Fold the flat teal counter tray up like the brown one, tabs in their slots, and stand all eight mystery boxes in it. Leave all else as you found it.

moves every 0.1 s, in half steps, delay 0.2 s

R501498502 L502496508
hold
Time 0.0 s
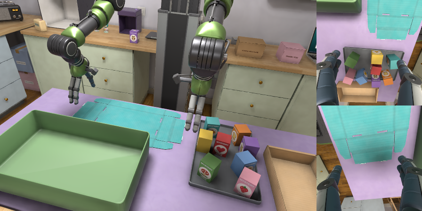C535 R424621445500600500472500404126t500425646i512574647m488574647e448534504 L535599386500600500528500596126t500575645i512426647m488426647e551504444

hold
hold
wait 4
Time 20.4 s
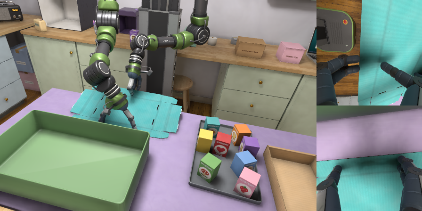C535 R464642417499600499403499523126t500426645i512573647m488574647e443561504 L477635469497599486479486403042t500532630i512472630m488473629e557575535

L552538483476502506500
R500522512 L555530472481500506500
R500504512 L554518461486500503500
R499482514 L549510460490500503500
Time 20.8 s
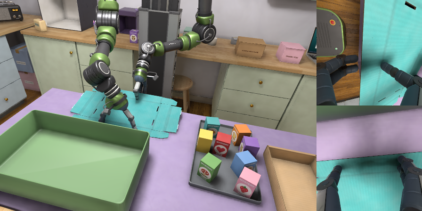C535 R464642418499600499403499523126t500426646i512573647m488573646e443561504 L484641467494596471479471407045t500532630i512469630m488470630e565573539

R494464531 L533504468494500501500
R487450551
R476454581t500500499m500503499
R468466604t500497499i500503499m500507498
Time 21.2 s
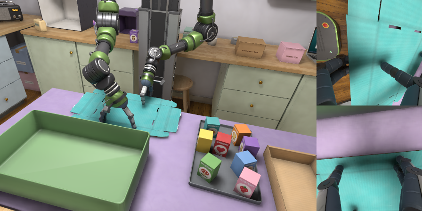C535 R463638421500600500403500522120t500430647i512569648m488565649e442564510 L491643461493594468479467408045t500532630i512469630m488470630e567572543

R461478617t500496498i500504498m500508497
R459486618t500497499i500504498
R467508602i500503499m500503499
R475530580
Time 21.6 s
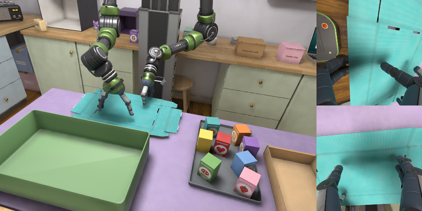C535 R458634435500600499403500522126t500427646i512571647m488571647e440570523 L491643461493594467479466408045t500532630i512469630m488470630e567572543

R486546549
R493554524
R497552511
R498546505
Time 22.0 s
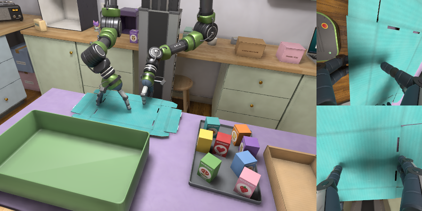C535 R454639448500600500403500522126t500426645i512573647m488573647e439574537 L491643461493594467479466408046t500532630i512469630m488470630e567572543

R498536505
Ri500499500
hold
Rm500498501 Li500503498m500503498
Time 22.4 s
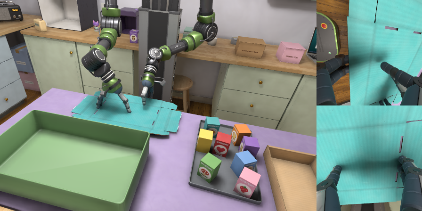C535 R454642448500600499403500522126t500425645i512574646m488574646e439574537 L491644461493594466480466408048t500532630i512467632m488467632e567572542

R497526504t500501501i500498501 Lm500503497
hold
Ri500497501 Li500504497m500504497
Rt500502501m500497501 Lm500504497
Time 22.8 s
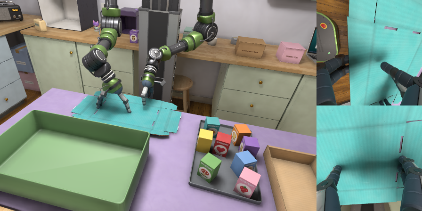C535 R454642448500600500403500522126t500425645i512574646m488574646e439574536 L491644461493594466480465408048t500532630i512467632m488467632e567572542

L500490500i500504497m500504496
Ri500497502 L500480491508502498500i500504497m500504496
Rm500497502 L498470480514502497500i500504497m500504496
Ri500496502 L495464471520502496500i500504497
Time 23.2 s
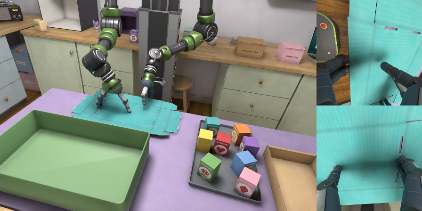C535 R454642448500600500403500522126t500425645i512574646m488574646e439574536 L491643461493594467479466408047t500532630i512468631m488468631e566572543

Rt500503501m500497502 L494464464522502495500i500505497m500505497
L490470460524502494500m500506496
L488476457524502494500i500506496m500507496
Rt500504502m500497501 L487484455524500494500i500507496m500508496
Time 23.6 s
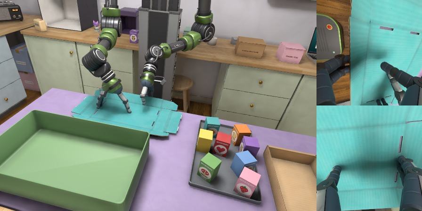C535 R454642447500600499403500524126t500424645i512573647m488573647e439574536 L491639457495597477478476405048t500532630i512467631m488466631e561574541

L486492453523500497500
Rt500505502 L484502454523500497500m500509496
L484508454522500495500i500508497
Rt500505502 L486516458520500496500m500509497
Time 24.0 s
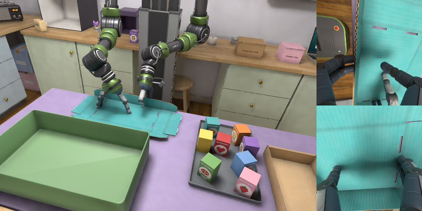C535 R454642447499600499403499525126t500424645i512574647m488574646e439574536 L490639451497599487477487403048t500532630i512468630m488467630e555575537

Rt500505502 L488522461518500495500
Ri500495501 Li500506499m500509498
Rm500496502 L495510482i500506500
Ri500495502 L498484496m500509499
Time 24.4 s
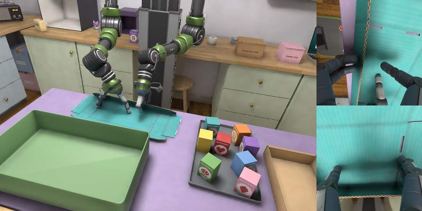C535 R454642447499600499403499525126t500425645i512574646m488574646e439574536 L488641445500600499477499403046t500532630i512470629m488468629e547575529

Rt500506503 L500458504502498499500i500505500
Rm500495502 L499438498504498500500i500504500m500508499
L494432481510500497500m500506500
Rt500507502 L485446442516500496500i500499501
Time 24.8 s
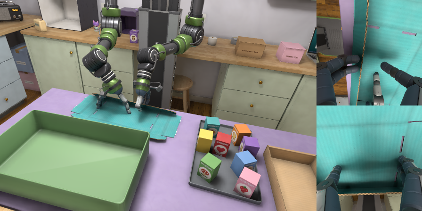C535 R454642447499600499403499525126t500425645i512574646m488574646e439574536 L488636445500600501477501403042t500532630i512473629m488472629e547575528

Ri500495502 L474468407524500494500i500496502m500497502
L469486380527500492500i500495502m500493502
Rm500494502 L468496370530500493500i500496501
L469510371527500492500i500498500
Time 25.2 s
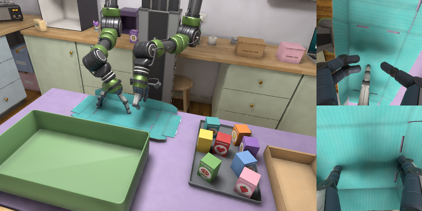C535 R454642447499600499403499524126t500425645i512574646m488574646e439574536 L485630433502599511477512403043t500532630i512471631m488474630e537574514

Rt500507503 L471526384526500493500
Ri500494502 L480544417519500494500
L489554454
Rt500508503m500493502 L497544481
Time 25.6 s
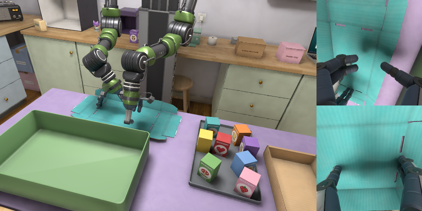C535 R454642447499600499403499524126t500425645i512574646m488574646e439574536 L481632416506597525478526406045t500532630i512469631m488470631e527566495

hold
L499510498
hold
Rt500509504m500493503
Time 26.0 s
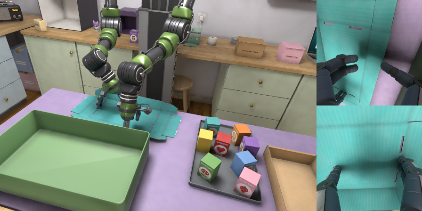C535 R454642447499600499403499524126t500425645i512574646m488574646e439574537 L480638412507596529478529407045t500532630i512469631m488470631e522560485

Ri500493503
Rm500492503
hold
Rm500492503
Rt500509503 L499500503
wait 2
Rt500509503
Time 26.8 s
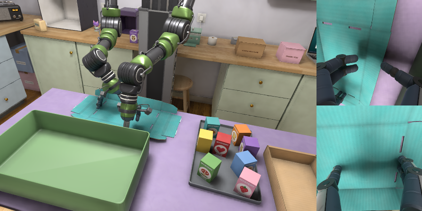C535 R454642447499600499403499524126t500425646i512574647m488574646e439574537 L480639412507596528478529407045t500532630i512469631m488470631e522560486

Ri500492502m500491503
Rt500510503
hold
L495502498493504504500
Ri500492503m500491504 L485506494477512508500
Rt500510504 L481516494467514511500
Rm500490504 L485524494465510510500
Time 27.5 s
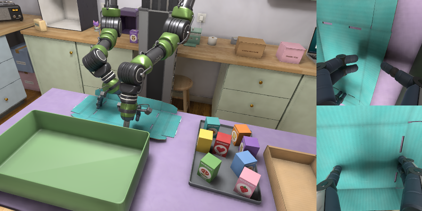C535 R454642447499600499403499524126t500425645i512573646m488574646e439574536 L480639412506596526477527407045t500532630i512469631m488470631e523562487

Rt500510504 L492526498474506507500
L497524499490502503500
Ri500492503 L500518504506500499500
Rm500490503 L502510508519500494500
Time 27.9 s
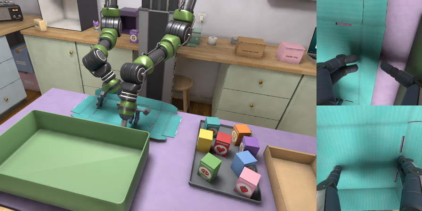C535 R454642447499600499403499524126t500425645i512573646m488574647e439574536 L478643411503599510471510405045t500532630i512469631m488470631e525565494

Rt500511504 L502502512527500492500
L504494516531500490500
L505484518527500492500
L506476519519500494500
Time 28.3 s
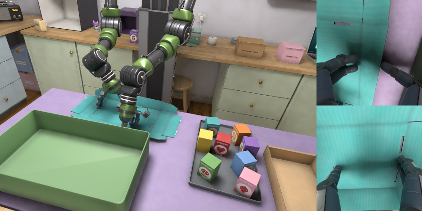C535 R454642447499600499403499524126t500425645i512573647m488574647e439574536 L478644412505598519471520406045t500532630i512469631m488470631e522562488

Rm500489503 L507468526
L510464535504500498500
L515468549496500500500t500498499
L519476560490500503500t500496499
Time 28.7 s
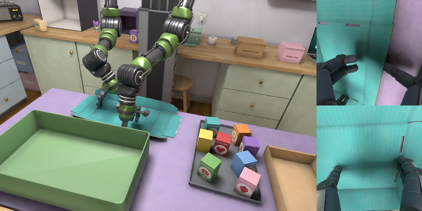C535 R454642447499600499403499524126t500425645i512573647m488573646e439574537 L479640415508595529472530409048t500534630i512469631m488470631e523562488

L520490566486500503500t500494498
Rt500511504 L520506571484500504500t500492498
Rm500489504 L518522567484500504500t500491498
L516536559487502505500t500491498
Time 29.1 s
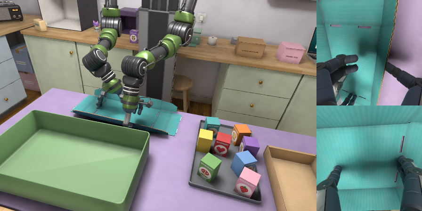C535 R454642447499600499403499522126t500426645i512574646m488573646e439574537 L481637422507597525472526408051t500538630i512469631m488470631e527567497

L513536545490502503500t500492499
Rt500511504
Ri500491503 L503506514t500494500
L499476503504500498500
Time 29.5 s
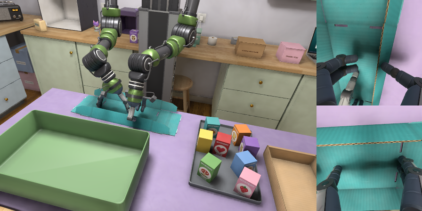C535 R454642447499600499402499522126t500426645i512574646m488573646e439574536 L484640431504599515471516406046t500533628i512469631m488470631e534572510

L500452491508494498500t500493500
L502432474512484500500
L509436459515464503500
Rm500488504 L519454447521440505500
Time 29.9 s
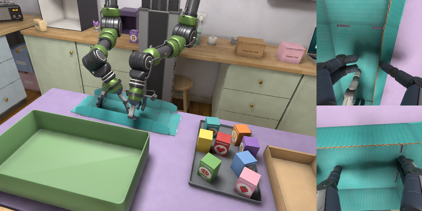C535 R454642447499600500402499522126t500426646i512574646m488573646e439574536 L484635430504599516472517405043t500530629i512469631m488470631e534572509

Ri500490503 L526470436526422506500t500503500
L532482433527410508500t500505501
L534488433527406508500
Ri500490504 L536492437525404509500t500503500
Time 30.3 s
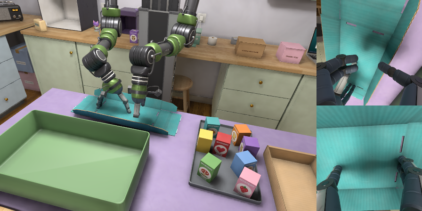C535 R454642447499600499403499522126t500426645i512573646m488573646e439574536 L487628423494596528503528404041t500528629i512469631m488470631e531568498

Rt500512504 L537494439521404509500
L538496440521404509500
L537498443518404508500
L537498446518406508500
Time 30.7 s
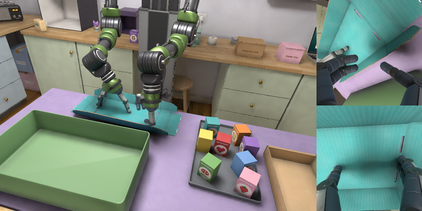C535 R454642447499600500403499522126t500426646i512573647m488573646e439574536 L492626413472591532548542423045t500532629i512469631m488470631e531564487

L533498452517416507500
L528498460515430506500
Rt500511504 L520500473509450504500
Ri500489503 L509500484
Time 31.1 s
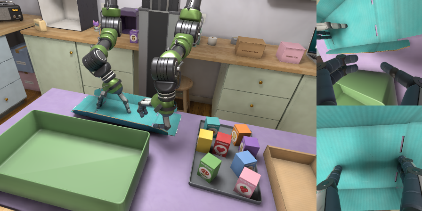C535 R454642447499600499403499522126t500426646i512574647m488573646e439574536 L498626404454586522576551460045t500532629i512469631m488470631e534561481

Rm500487505 L503500494
L499500498502496499500
hold
hold
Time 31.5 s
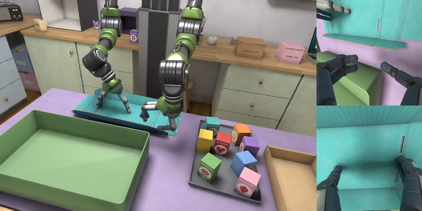C535 R454642447499600499403499522126t500426646i512573647m488573647e439574536 L499626401449585516581553475045t500532629i512469631m488470631e535560479

L498500501500500500500
Rm500487504 L503510505500498500500t500495500i500505500m500505500
L508530514498494501500
Ri500491503m500487503 L512548526t500495500i500505500m500505500
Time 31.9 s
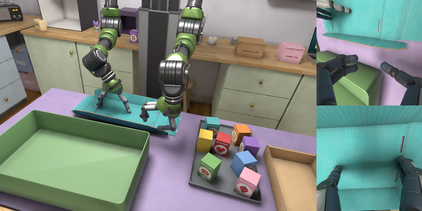C535 R454642447499600500403499522126t500426646i512572647m488573647e439574536 L499626401449585516581553475044t500531629i512470631m488470631e535560479

L517558539t500498499i500502499m500502499
L518548554t500493497i500505498m500505498
L518532575t500498499i500502499m500502499
Ri500492503 L506516586t500495498i500504499m500504499
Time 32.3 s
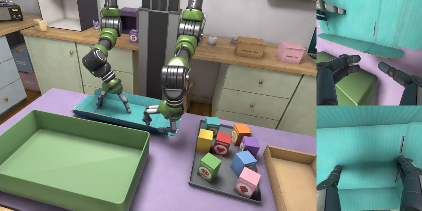C535 R454642447499600500403499522126t500426646i512572647m488573647e439574536 L501633405449585514581553477035t500527629i512474630m488475630e536562483

Rm500488504 L487506594t500502502i500499501m500499501
L462502585t500503502
L437500568t500504503
L418500542t500503502
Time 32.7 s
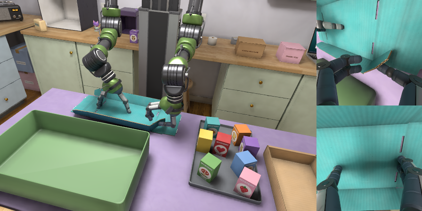C535 R454642447499600499402499522126t500426646i512572647m488573646e439574536 L501636420449585514582553477030t500524629i512476630m488477630e539570499

Ri500492503 L407500514
L411500487
L425500468
Ri500493502 L447500465500498500500t500499500
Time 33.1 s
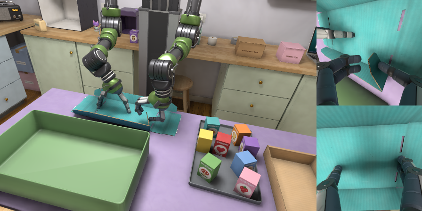C535 R454642447499600499402499522126t500426646i512572647m488573647e439574536 L488636425449585514582553477034t500528631i512476630m488476630e535570499

L469500476
L489488492t500498499
L506468511
L525452525
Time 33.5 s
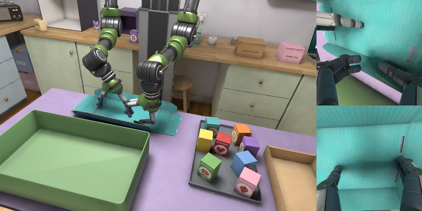C535 R454642447499600499403499522126t500426646i512572647m488573647e439574536 L481636420449585514582553478034t500527630i512476630m488476630e531567494

Rt500510503 L546446539
L570454549
L589468554
Ri500494502 L595482566
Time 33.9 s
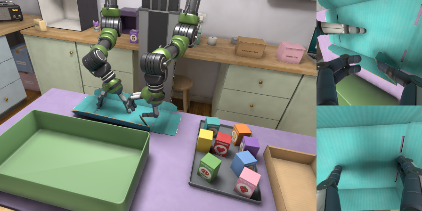C535 R454642447499600500403499522126t500426645i512572647m488573647e439574536 L487628425449585513582553478033t500526630i512476630m488476630e535570501

L591492583
Ri500494503 L581498599
L575502609
L574504610
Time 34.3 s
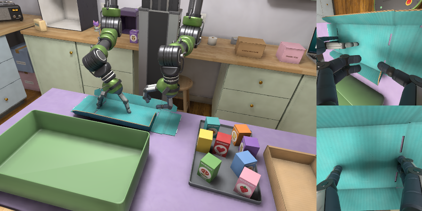C535 R454642447499600500403499522126t500426645i512572647m488573647e439574536 L500626436449585513582553478033t500526630i512476630m488476630e541573511

Rt500510504i500494502 L571510609
L559526591
L540552560
L517560514
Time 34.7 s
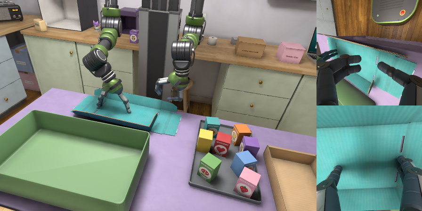C535 R454642447499600499402499522126t500426646i512572647m488573647e439574536 L514627455449585513582553478033t500526630i512476630m488476630e549575535

Ri500495502 L498552471
L483532439
L468516424
Rt500509503 L450506425
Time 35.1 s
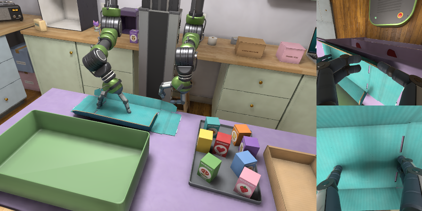C535 R454642447499600499402499522126t500426646i512573647m488573647e439574536 L515635455448585514582553478032t500525630i512476630m488476630e549575534

L433502439
L420500462
Ri500495501 L412500489
L416500516
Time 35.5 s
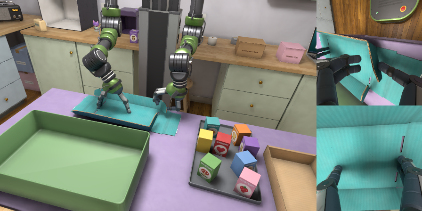C535 R454642447499600499402499522126t500426646i512573647m488573647e439574536 L506636444449585514582553478032t500526630i512476630m488476630e545575522

L423500542
L440500558
Ri500496502 L459500563
L476498552
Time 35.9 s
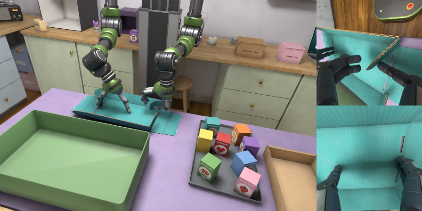C535 R454642447499600500402499522126t500426646i512573646m488573647e439574536 L495636447449585514582553478033t500526630i512476630m488476630e544575521

L489500534
L496488509
L500466487
L498448467497512499500
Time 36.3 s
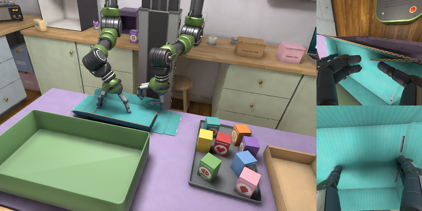C535 R454642447499600500402499522126t500426646i512573647m488573647e439574536 L491636455449585514582553478033t500526630i512476630m488476630e546575526

L493446458490530499500
L485456456483552498500
Rt500508503 L480474459477570499500
L475488463472580499500
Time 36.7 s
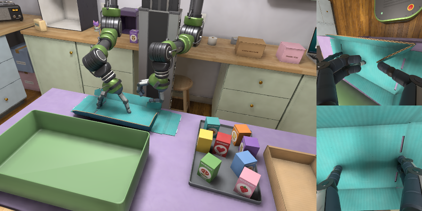C535 R454642447499600500402499522126t500426646i512573647m488573647e439574536 L490628450451586517578551465033t500526630i512476630m488476630e544575522

Rm500489504 L473496467470586498500
L472498470470588498500
L472500470470588498500
L473504471470588498500
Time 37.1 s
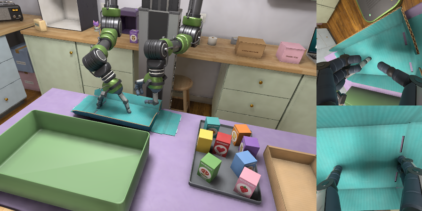C535 R454642447499600500402499522126t500426646i512573647m488573647e439574536 L486626444461589523553542426033t500526630i512476630m488476630e541574518

L472504470470586498500
L473504471470586498500
L473504471470582500500
L478506476472574499500
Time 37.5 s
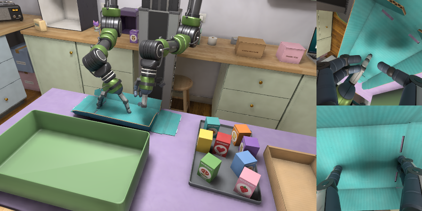C535 R454642447499600500402499522126t500426646i512573647m488573647e439574536 L483627440474593524511528405033t500526630i512476630m488476630e539574516

L481506478478560501500
Ri500496501 L487504484484544500500
hold
L495500496
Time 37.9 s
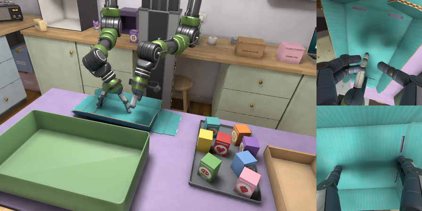C535 R454642447499600500402499522126t500426646i512573647m488573647e439574536 L480627436483596520475515404033t500526630i512476630m488476630e539574515

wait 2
Rm500489503
hold
Lt500503503i500496503m500496503
Lt500522511i500479511m500479511
Ri500497502 Lt500548511i500450511m500450511
